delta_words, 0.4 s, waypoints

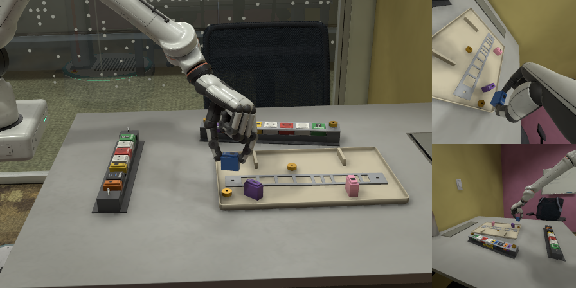R 22 622 1312, -8 94 -33, 97 -1 -24, 22, tips 21 37 176, 21 96 177, 9 65 89, -14 61 79, -31 59 72. Base. Camera 741, -1 41 91, 100 2 0

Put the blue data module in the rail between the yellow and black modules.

R left 40 up 1 away 11 cw 25 close 15t501515496i502484496m500500500r500500500l501500501
